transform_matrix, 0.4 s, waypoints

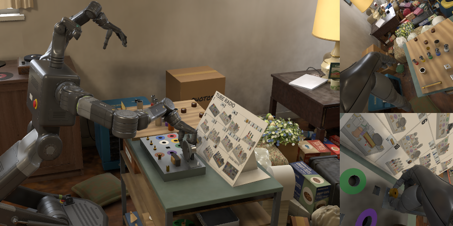R 513 -468 66, -14 -36 -92, 93 -37 1, 11, tips 16 29 124, 16 63 126, 7 45 63, -10 43 56, -22 41 51. L 434 192 404, 0 0 -100, -100 0 0, 96, tips 15 12 123, 21 -106 124, 4 -106 125, -13 -107 122, -28 -104 102. Base. Camera -415 -1997 1006, 44 81 -39, 88 -47 1
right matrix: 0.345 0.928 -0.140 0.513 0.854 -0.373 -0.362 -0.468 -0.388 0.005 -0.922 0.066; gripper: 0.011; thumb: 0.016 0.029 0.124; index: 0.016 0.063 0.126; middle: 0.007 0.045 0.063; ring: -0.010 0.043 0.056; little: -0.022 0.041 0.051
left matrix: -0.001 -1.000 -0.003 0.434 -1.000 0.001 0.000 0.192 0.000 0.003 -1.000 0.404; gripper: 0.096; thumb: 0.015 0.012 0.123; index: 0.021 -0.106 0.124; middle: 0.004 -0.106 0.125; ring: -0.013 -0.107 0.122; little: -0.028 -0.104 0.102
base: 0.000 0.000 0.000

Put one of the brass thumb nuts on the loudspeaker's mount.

right matrix: 0.345 0.928 -0.140 0.513 0.855 -0.372 -0.362 -0.468 -0.388 0.005 -0.922 0.062; gripper: 0.000; thumb: 0.016 0.036 0.122; index: 0.017 0.056 0.123; middle: 0.007 0.045 0.064; ring: -0.010 0.043 0.057; little: -0.022 0.041 0.052
left matrix: -0.001 -1.000 -0.002 0.434 -1.000 0.001 0.000 0.192 0.000 0.002 -1.000 0.404
